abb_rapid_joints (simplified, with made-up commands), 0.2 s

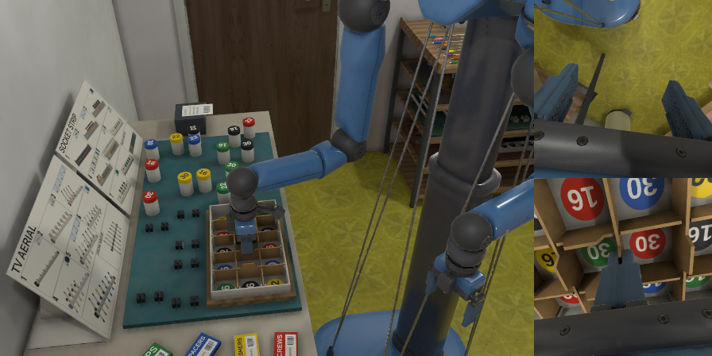R joints 5 -4 103 0 -99 25, 408 -245 68, 0 0 -100, 50 87 0, 2. L joints -3 -45 138 0 -93 0, 169 211 117, 0 0 -100, 5 100 0, 94. Torso joints 831. Base. Camera 885 563 1042, -44 -65 -62, -81 58 -3
T_ROB_R: MoveAbsJ [5.0,-4.3,102.9,-0.1,-98.5,25.0], v10, fine, tool0;
T_ROB_R: g_MoveTo 2.2;
T_ROB_L: MoveAbsJ [-3.0,-44.7,137.7,0.1,-93.2,-0.1], v10, fine, tool0;
T_ROB_L: g_MoveTo 94.0;
Set_torso [830.5];
Set_base [0.0,0.0,0.0];

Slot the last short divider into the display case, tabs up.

T_ROB_R: MoveAbsJ [5.0,-4.3,103.0,-0.1,-98.6,25.0], v10, fine, tool0;
T_ROB_R: g_MoveTo 0.2;
Set_base [-0.2,0.0,0.0];
